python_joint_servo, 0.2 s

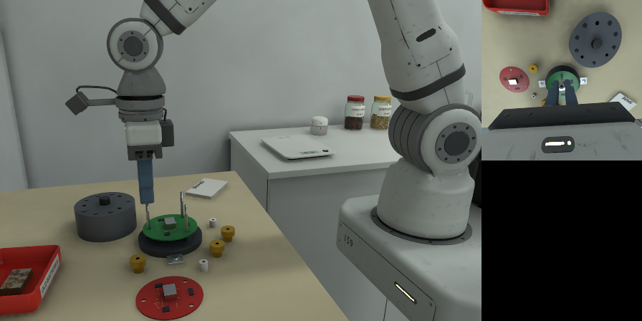R joints 10 20 113 0 47 -9, 522 -79 90, 1 0 -100, -2 -100 0, 11. Torso joints 484. Base. Camera 552 519 343, -28 -90 -32, -96 29 1
arm.servo_j([0.169, 0.344, 1.978, 0.000, 0.814, -0.150])
arm.gripper.move(0.011)
torso.move(0.484)
base.move(0.000, 0.000, 0.000)

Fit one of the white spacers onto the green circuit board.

arm.servo_j([0.169, 0.352, 1.982, 0.000, 0.801, -0.150])
arm.gripper.move(0.007)
